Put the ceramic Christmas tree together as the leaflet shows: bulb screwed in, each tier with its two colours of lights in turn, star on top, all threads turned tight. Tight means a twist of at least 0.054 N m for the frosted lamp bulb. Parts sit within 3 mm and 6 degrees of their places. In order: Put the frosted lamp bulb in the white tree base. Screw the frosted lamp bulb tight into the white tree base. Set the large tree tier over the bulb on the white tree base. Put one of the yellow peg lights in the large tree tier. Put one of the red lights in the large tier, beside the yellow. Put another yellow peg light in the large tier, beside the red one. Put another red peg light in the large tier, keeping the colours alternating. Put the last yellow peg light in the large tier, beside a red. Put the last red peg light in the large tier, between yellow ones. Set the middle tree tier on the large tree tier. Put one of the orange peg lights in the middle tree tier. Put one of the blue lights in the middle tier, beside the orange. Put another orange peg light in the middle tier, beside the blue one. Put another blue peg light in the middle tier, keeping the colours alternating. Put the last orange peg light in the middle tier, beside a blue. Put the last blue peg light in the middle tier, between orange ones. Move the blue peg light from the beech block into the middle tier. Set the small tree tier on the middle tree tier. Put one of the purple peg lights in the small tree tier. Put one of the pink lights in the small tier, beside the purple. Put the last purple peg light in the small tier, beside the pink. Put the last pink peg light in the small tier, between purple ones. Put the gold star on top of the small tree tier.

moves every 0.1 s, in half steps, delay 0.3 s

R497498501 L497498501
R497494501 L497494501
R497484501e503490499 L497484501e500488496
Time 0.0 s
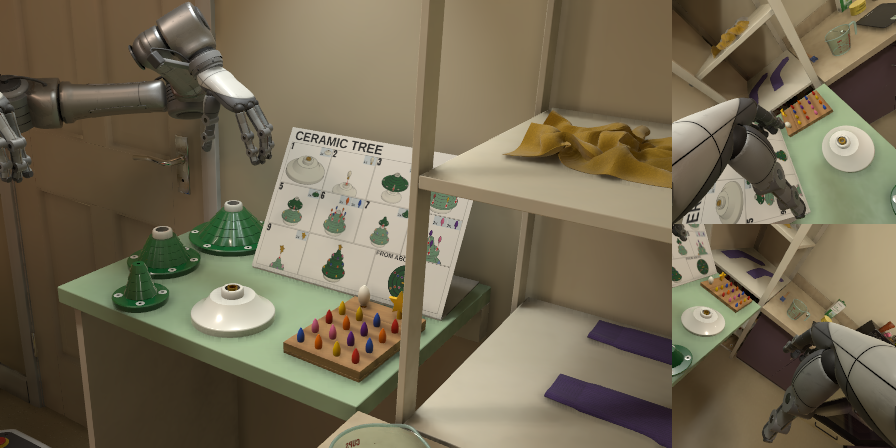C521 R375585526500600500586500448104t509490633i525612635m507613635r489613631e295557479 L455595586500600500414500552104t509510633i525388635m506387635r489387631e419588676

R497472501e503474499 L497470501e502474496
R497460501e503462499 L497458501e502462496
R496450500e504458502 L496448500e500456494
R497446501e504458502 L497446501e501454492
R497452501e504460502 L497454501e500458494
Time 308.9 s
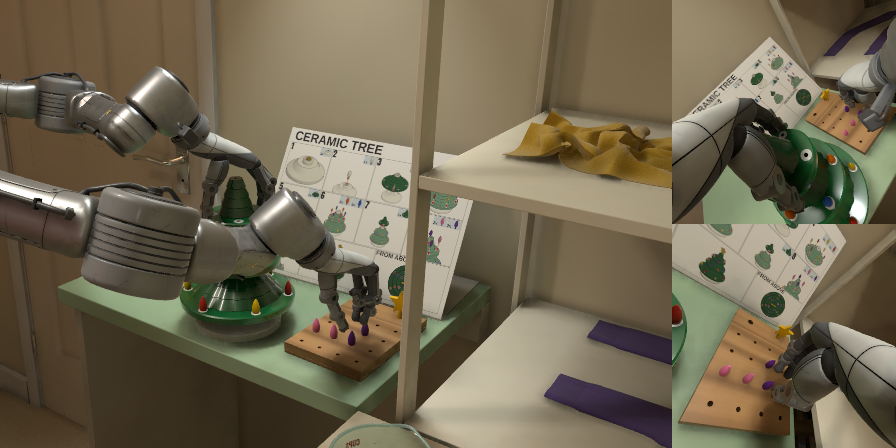C521 R510646526514599497577491563018t516533634i526568636m507568635r489543571e451575431 L462612552506600498416503445096t509506633i525395636m507392635r489395632e375579601

L496502500t499461500
Lt499461500
Lt499461500
Lt499461500
R497500501 Lt499461500
R498512504 Lt499461500
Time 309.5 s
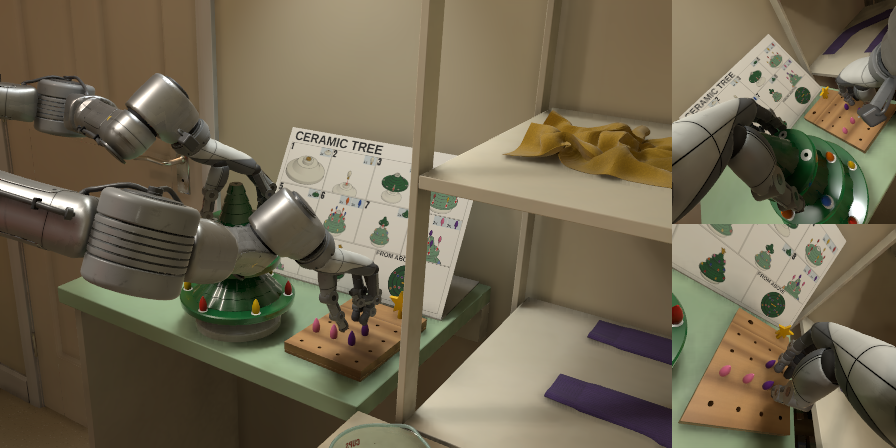C521 R510646526514599497577491563018t516533634i526568636m507568635r489543571e451575431 L462614552506600498416503445096t509506633i525395636m507392635r490395632e375580601

R498526504502500501500 Lt499461500
R498532504 Lt499461500
R497530501 Lt499461500
R496516500 Lt499461500
Lt499461500
R497498501 Lt499461500i496521501
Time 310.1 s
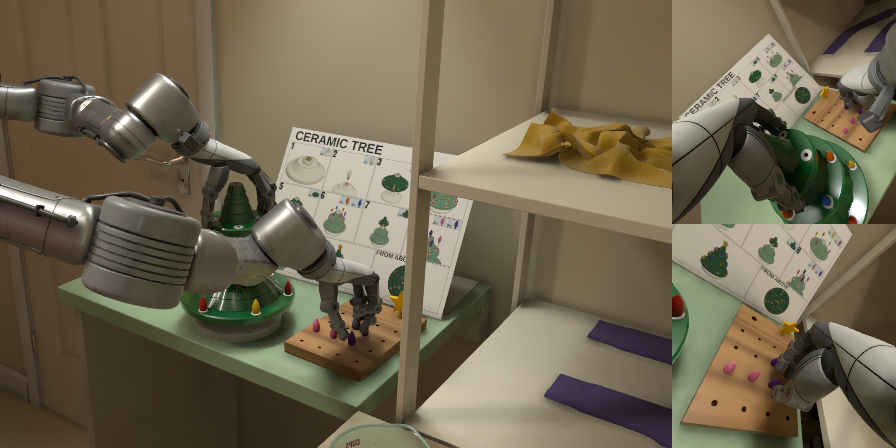C521 R510652527513599498577491563018t516533634i526568636m507568635r489543571e451578432 L462614552505600498416503445096t509506633i525395636m507392635r490395632e375580601

Rt500502500i500497500m500498500 Lt499461500
Rt501505500i500493500m500495500 Lt499461500
Rt501505500m500495500 Lt499461500
Rt501505500i500493499m500495500 Lt499461500
Rt501504500i500493499m500495500 Lt499461500r501505500
Rt500499500i500497500m500495500 Lt499461500
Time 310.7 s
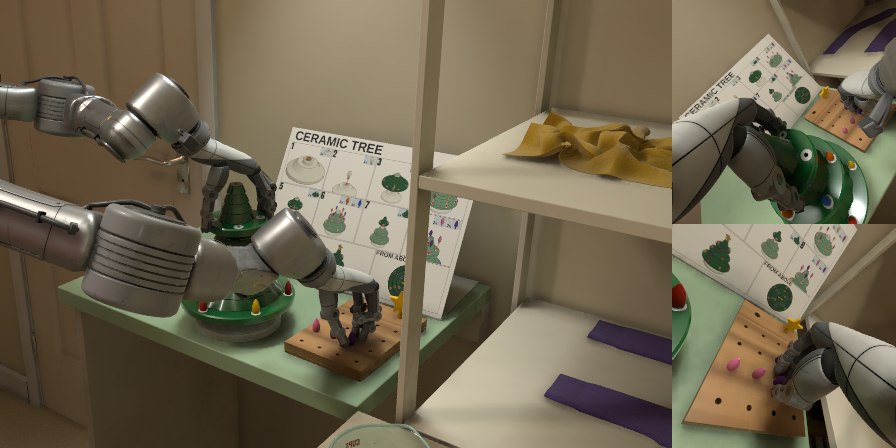C521 R510654527513599498577491563014t516535634i526565636m507566635r489543571e451580433 L462614552505600498416503445096t509506633i525395635m507392635r490395632e375580601

Ri499500500m500497500 Lt499461500
Rt501506498i499498499m500499499 Lt499461500r501506501
Rt501512497i499496498m500498498r500500497 Lt499461500
Rt501510498m500499499 Lt499461500
Rt501508498m500497498r500500497 Lt499461500
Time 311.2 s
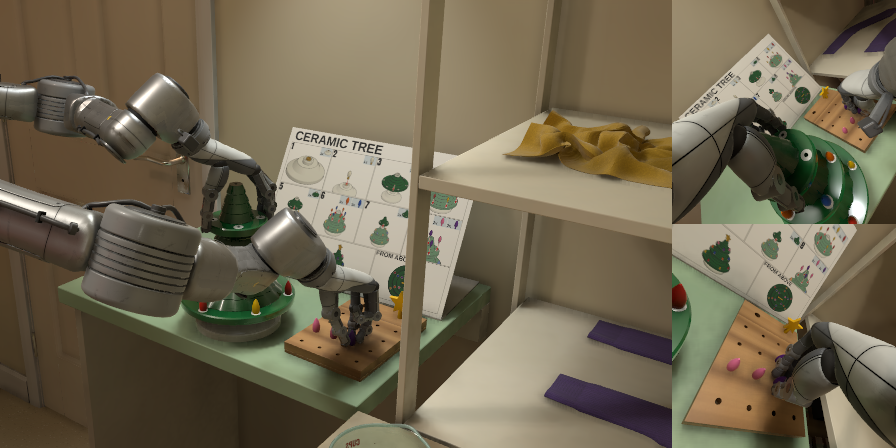C521 R510654527513599498577491563006t516537635i526559636m507559636r489543571e451580433 L462614552505600497416503445096t509506633i525395635m507392635r490395631e375580601

Rt500507498r500500497 Lt499461500
Rt500507498r500500497 Lt499461500
Rt500507498r500500497 Lt499461500
Rt500507498r500501497 Lt499461500i498521501
Rt500508498 L497500501t499471502i498516502m501510501r501504500
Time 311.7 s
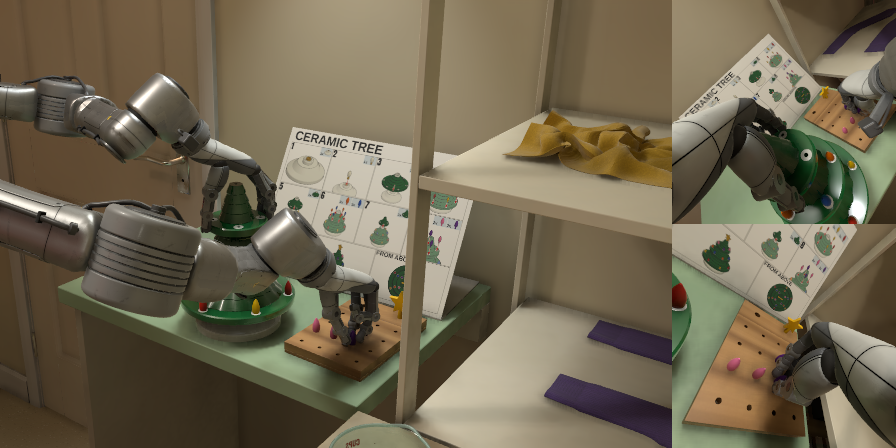C521 R510654527513599498577491563004t517539634i526559635m507560635r489543567e451580433 L462614552505600497416503445096t509506633i525395635m507392635r489395632e375580601

Rt500508498r500501498 Lt499490502i499505501m500503501r500501500
Rt500508498r500501498 Lt500501500i499500500m500499500r500499500
Rt500508497 Li500499500
Rt500508497r500501499 Lm500499500r500499500
Rt500508497 L496500500t500500501i500499500m500499500r500499500
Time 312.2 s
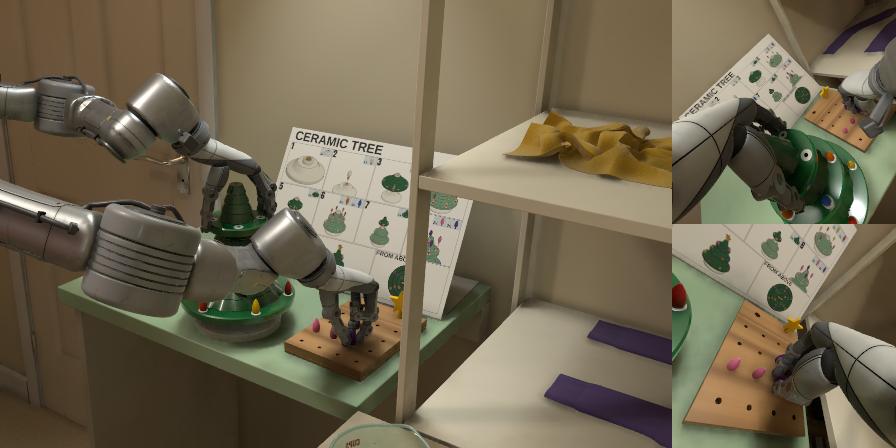C521 R510654527513599498577491563004t517539635i526559635m507560635r489545563e451580433 L462614552505600498416503445097t509507633i525395636m507391636r489395631e375580601

Rt500509497m500496498r500501499 Lt500502500i499497500m500497500r500497500
Rt500509497i498495498 Lt499505498i499491498m500494498r500492499
Rt500509497 Lt499508496i500489496m500491496r500489497
Rt500509498 Lt499508496r500490496
Rt500509498 Lt500504498
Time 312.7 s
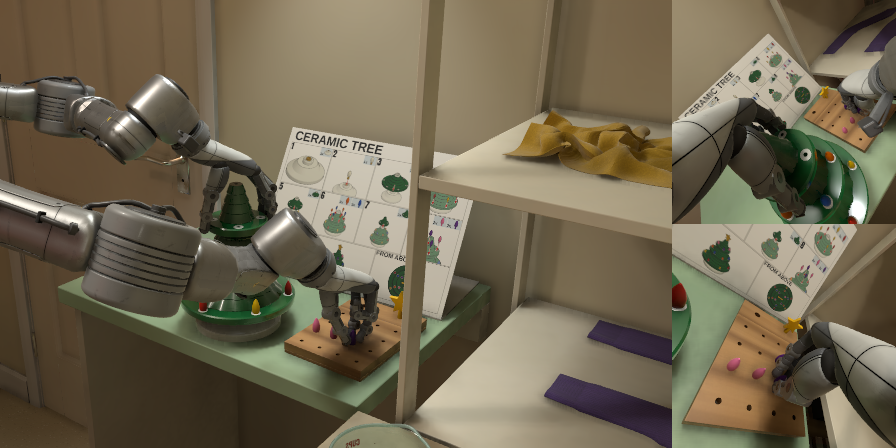C521 R510654527513599498577491563004t517540634i526559635m507560635r489546561e451580433 L462615552506600498416503445103t509510633i525392635m507389635r489392631e375580601

Rt500509498
Rt500510497 L498494499r499499500
Rt500510497 L497478501
Rt500510497 L496462500
R496490500t500510497 L496454500
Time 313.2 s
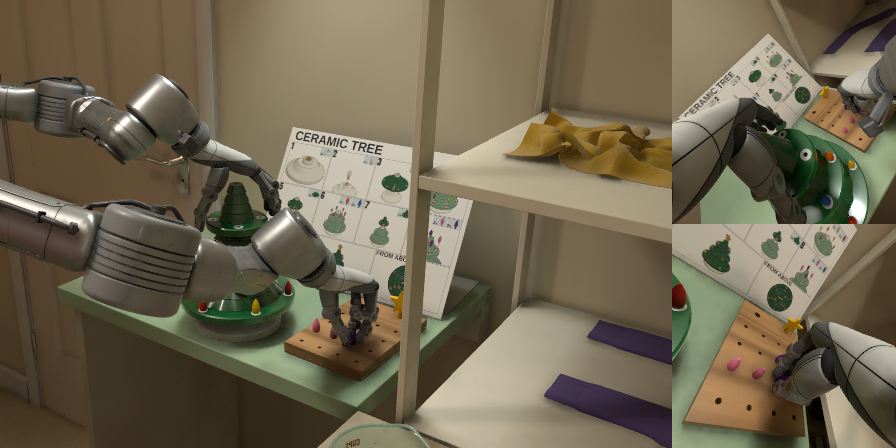C521 R510654527513599498577491563004t517539635i526559635m507560635r489546561e451580433 L462615552506600498416503445104t508517629i525381631m507380632r489380627e375580601

R496482500t500510497 L496452500
R498470499t500509497 L496454500
R496460500t500509497 L497454501e508468497
R483450506500508500500t500509497 L497452501
R468442511498518499500t500509497 L492454503
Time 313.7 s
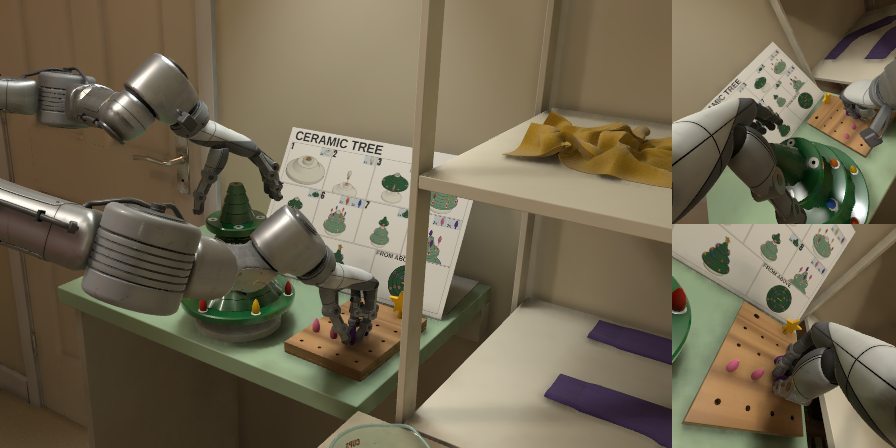C521 R510653527513599498577491563004t517540635i526559635m507560635r489546561e451579432 L462606551506600497416503445104t508517629i525381631m507380632r488379628e376576601

R452434517498524499500t500509497e508474516 L472460515
R443426522500530500500t500509497i499495499 L451466530
R438424525499534502500t500509497 L429474547499500502500e465494555
R438424525497534501500t500509497 L417482557500500504500e451464573
R436426526497534501500t500509497 L411486559e439444581
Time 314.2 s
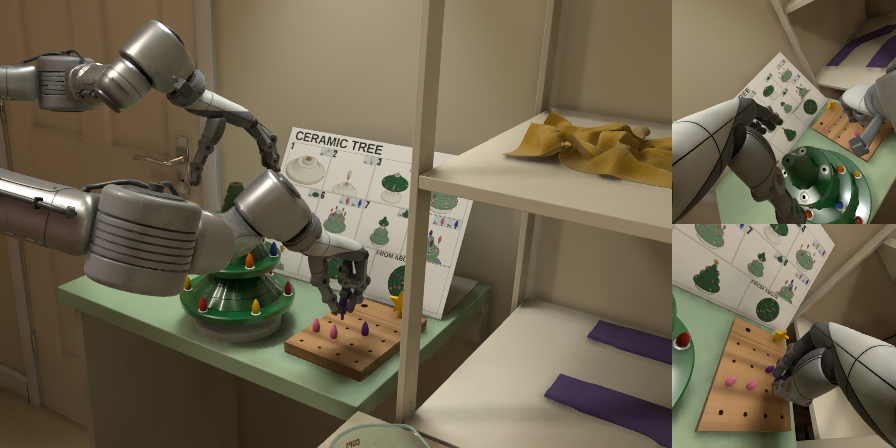C521 R504639529513599496584491554004t517540634i526559635m507560635r489546561e452573432 L460594553506600498416504445104t508517629i525381631m507380632r488379628e376569603

R434430525497534501500t500509497 L410486556500500504500
R431432526497534501500t500509497e508492540 L410486558e426444571
R427438526497534501500t500509497e510480575 L410486558502500505500e420444569
R423442529496534500500t500509497 L410484558502500505500
R421446531496534500500t500509497m499496499 L410488558
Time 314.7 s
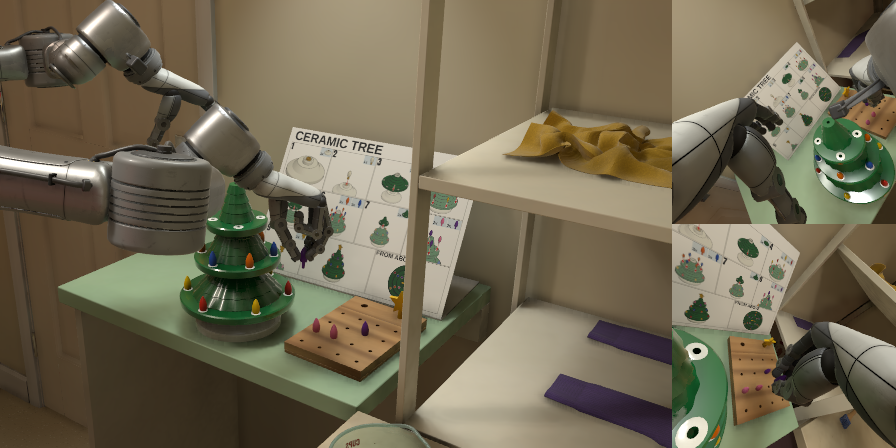C521 R488619535511599493596491525004t517540634i526559636m507560635r489546561e455567442 L439589567505600498416503445104t508517629i525381631m507380632r488379628e362562622

R425456530497532501500t499509497 L411486559500498506500
R434468525497530501500t499509497i499495498e493394575 L418488553
R457492515497518501500t499509497e492384553 L437492537500500504500
R482510501t499509497e493444523 L458496524
R494516498t499509497e497488514 L482500508
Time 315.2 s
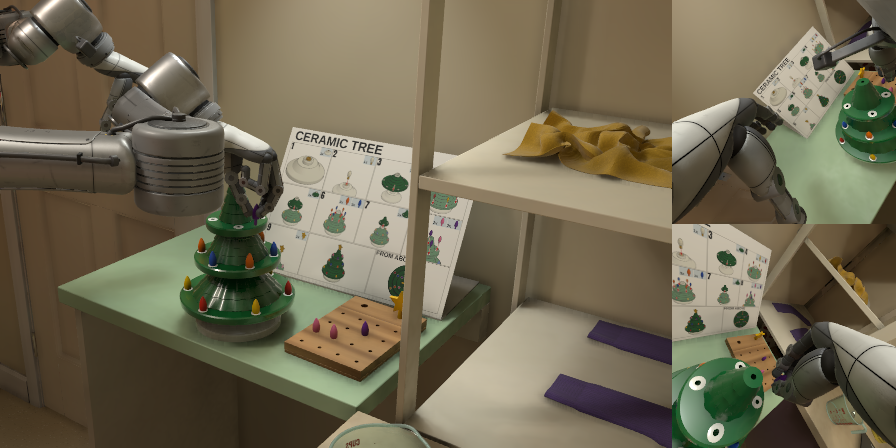C521 R468605542508599490599491494004t517540634i526559636m506560635r489546561e456563461 L415585583502600499417501445104t508517629i525381631m507380632r488379628e339554639

Rt499509497e498494504
Rt499509497
Rt499508497m500496498
Rt499508497
Rt499509497
